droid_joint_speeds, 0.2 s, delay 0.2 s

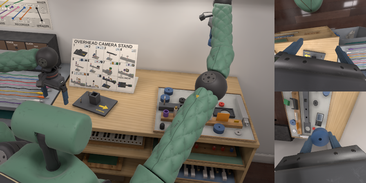R joints 117 15 -103 30 -72 109 -114, 1019 -248 380, 0 0 -100, 77 64 0, 51. L joints 139 73 -99 141 129 -102 72, 393 301 237, 0 0 -100, 0 100 0, 110. Torso joints 472. Base. Camera -276 -446 966, 72 36 -59, 45 -89 2

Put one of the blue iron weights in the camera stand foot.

[0.14, -0.06, 0.07, 0.26, 0.13, 0.06, 0.33, 0.62, 0.00, 0.00, 0.00, 0.00, 0.00, 0.00, 0.00, 0.00, 0.001, 0.000, 0.000, 0.00]
